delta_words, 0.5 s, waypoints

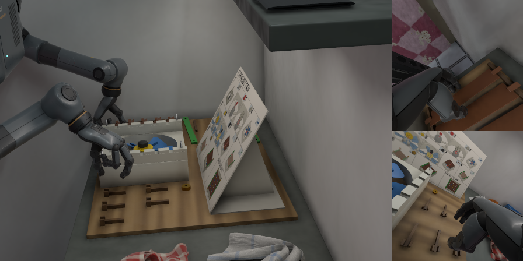R -246 619 1358, 1 100 -1, 98 -1 -20, 45, tips 17 16 123, 26 77 125, 6 77 124, -13 41 66. L -314 703 1867, 39 92 4, 91 -39 9, 43, tips 17 -17 123, 26 -76 125, 6 -77 124, -13 -40 66. Base. Camera 741, -2 36 93, 100 5 0

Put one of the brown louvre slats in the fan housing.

R right 0 open 1t500500500i500501499m500500500r500500500 L right 1 down 2 tipaway 0 close 26t500486500i499513500m500514500r500499500 B500500500
